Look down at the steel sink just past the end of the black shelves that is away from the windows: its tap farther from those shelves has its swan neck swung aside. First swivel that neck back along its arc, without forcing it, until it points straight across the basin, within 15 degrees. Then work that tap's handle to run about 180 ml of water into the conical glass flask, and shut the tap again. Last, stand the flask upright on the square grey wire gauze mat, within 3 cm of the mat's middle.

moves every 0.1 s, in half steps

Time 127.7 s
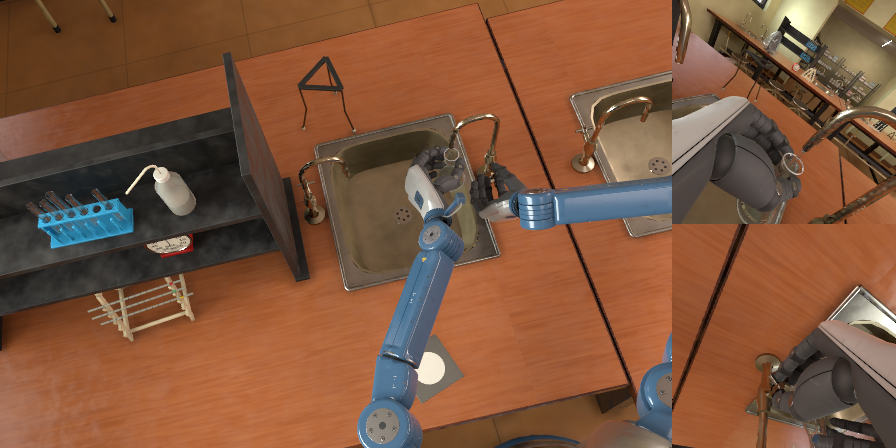C564 R564871458481526595483594471016t518555677i530587680m504600678r482584673l461586656e684815399 L534860463556537574580500440028t521461677i530411678m506410678r483415672l460412656e490839293

hold
hold
hold
hold
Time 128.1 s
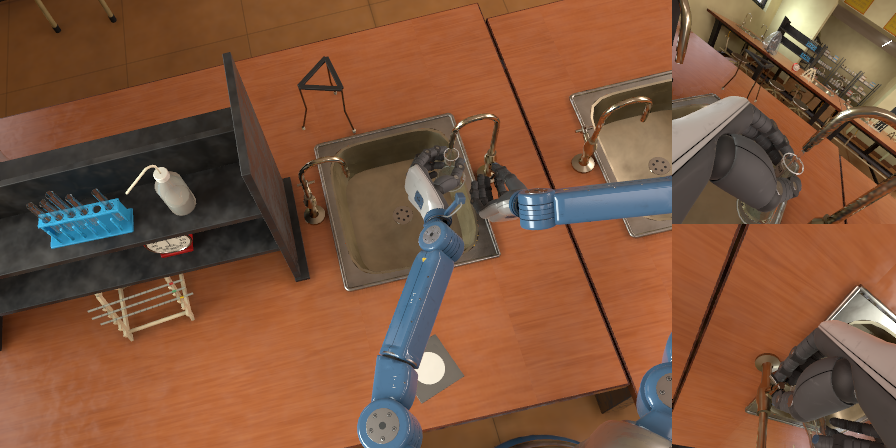C564 R564871458481526595483594471016t519555677i530587680m504599678r482584673l461586656e684815399 L534860463556537574580500440028t522460677i530411678m506410678r483415672l460412656e490839293

hold
hold
hold
hold
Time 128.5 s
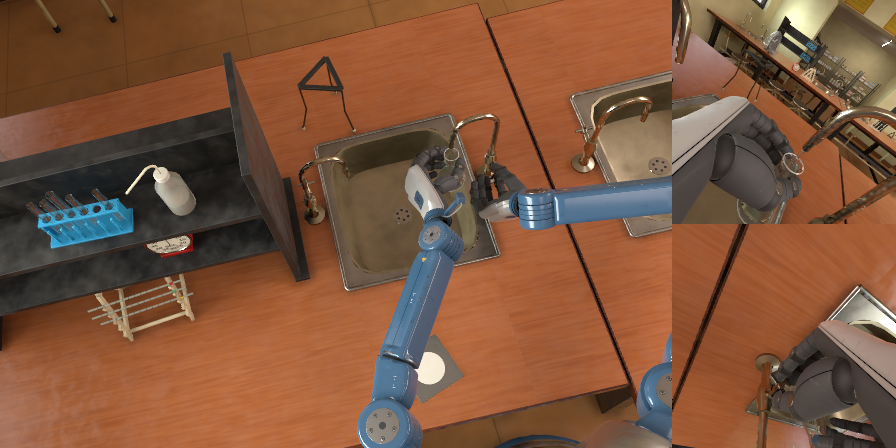C564 R564871458481526595483594471016t519555677i530587680m504599678r482584673l461586656e684815399 L534860463556537574580500440028t522460677i530411678m506410678r483415672l460412656e490839293

hold
hold
hold
hold
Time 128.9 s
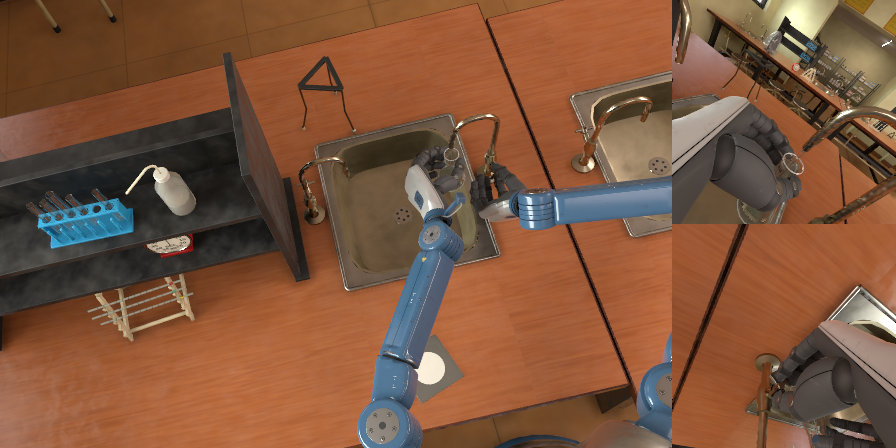C564 R564871458481526595483594471016t519555677i530587680m504599678r482584673l461586656e684815399 L534860463556537574580500440028t522460677i530411678m506410678r483415672l460412656e490839293

hold
hold
hold
hold
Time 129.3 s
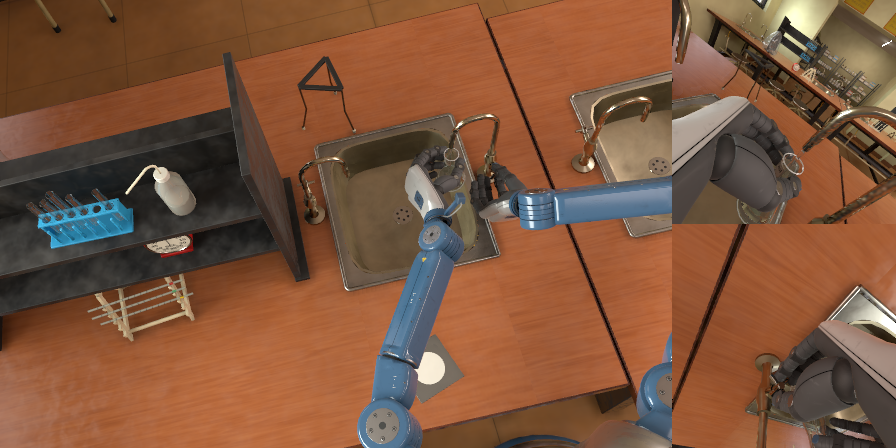C564 R564871458481526595483594471016t519555677i530587680m504599678r482584673l461586656e684815399 L534860463556537574580500440028t522460677i530411678m506410678r483415672l460412656e490839293

hold
hold
hold
hold
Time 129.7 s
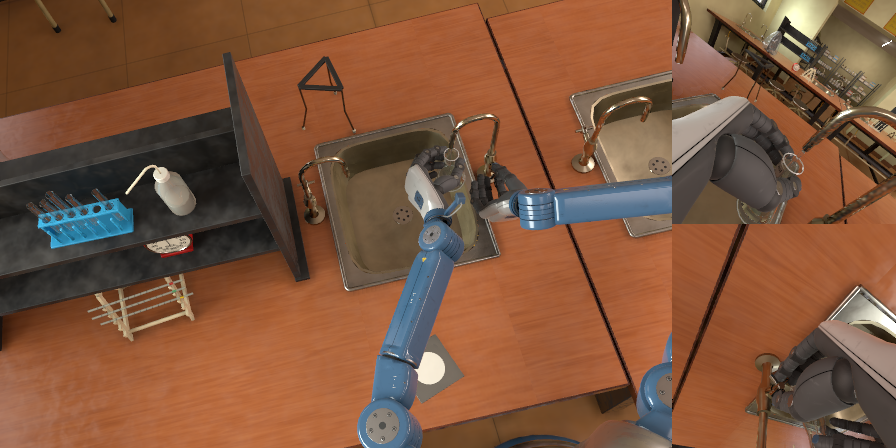C564 R564871458481526595483594471016t519555677i530587680m504599678r482584673l461586656e684815399 L534860463556537574580500440028t522460677i530411678m506410678r483415672l460412656e490839293

hold
hold
hold
hold
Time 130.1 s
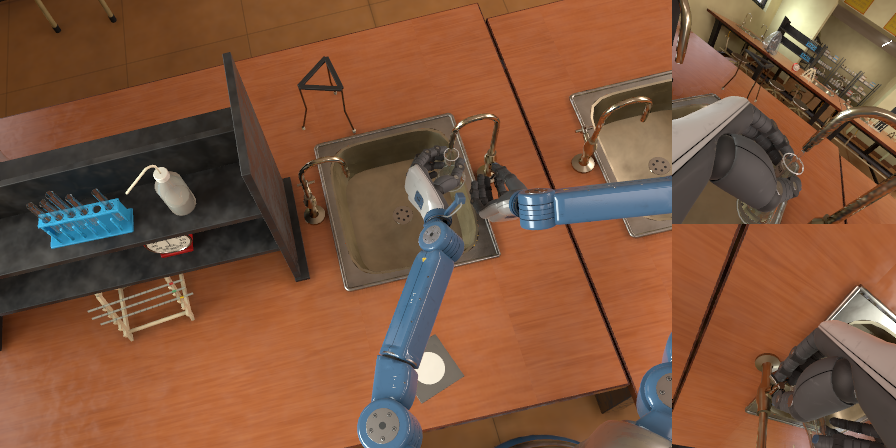C564 R564871458481526595483594471016t519555677i530587680m504599678r482584673l461586656e684815399 L534860463556537574580500440028t522460677i530411678m506410678r483415672l460412656e490839293

hold
hold
hold
hold
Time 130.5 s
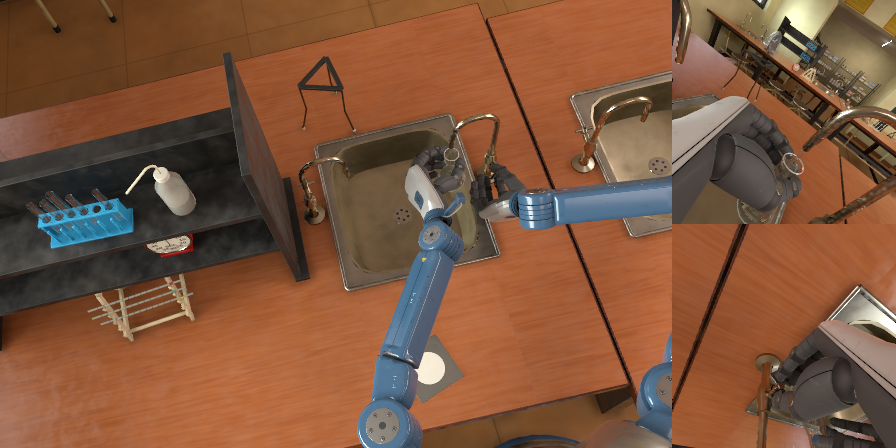C564 R564871458481526595483594471016t519555677i530587680m504599678r482584673l461586656e684815399 L534860463556537574580500440028t522460677i530411678m506410678r483415672l460412656e490839293

hold
Rt511518494i499479493
hold
hold
